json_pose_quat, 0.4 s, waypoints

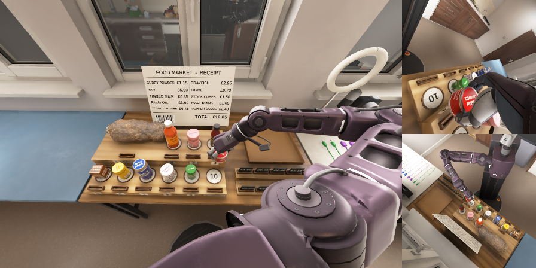R 323 -231 188, 21 -3 -98, 10 100 -1, 48, tips 13 9 104, 20 70 105, 5 70 105, -9 36 47, -18 35 43. Base. Head -28 51. Camera 118 -39 638, 56 -30 -77, -47 -88 0
{"arm": {"position": [0.323, -0.231, 0.188], "rotation": [0.104, 0.047, 0.993, -0.008], "gripper": 0.048, "thumb": [0.013, 0.009, 0.104], "index": [0.020, 0.070, 0.105], "middle": [0.005, 0.070, 0.105], "ring": [-0.009, 0.036, 0.047], "little": [-0.018, 0.035, 0.043]}, "base": [0.000, 0.000, 0.000], "head": [-0.486, 0.882]}

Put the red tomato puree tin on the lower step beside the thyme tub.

{"arm": {"position": [0.308, -0.206, 0.103], "rotation": [0.105, 0.039, 0.994, -0.006], "gripper": 0.033, "thumb": [0.014, 0.028, 0.101], "index": [0.019, 0.060, 0.104], "middle": [0.005, 0.061, 0.103], "ring": [-0.008, 0.035, 0.047], "little": [-0.018, 0.034, 0.043]}, "head": [-0.472, 0.882]}
